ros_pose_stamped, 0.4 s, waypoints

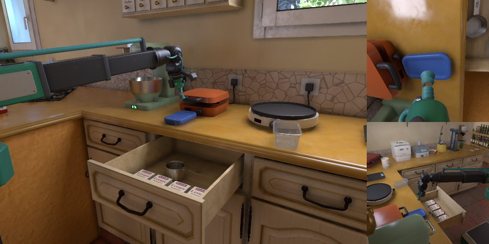R 246 849 308, 5 29 -96, 6 -96 -29, 40. Camera 838 -30 523, -53 79 -29, 83 55 -2
pose: {position: {x: 0.2457, y: 0.8494, z: 0.3084}, orientation: {x: -0.989, y: -0.024, z: -0.026, w: 0.145}}
gripper: {position: 0.0400}

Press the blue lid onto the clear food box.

pose: {position: {x: 0.2053, y: 0.8959, z: 0.2737}, orientation: {x: -0.993, y: -0.117, z: 0.002, w: 0.002}}
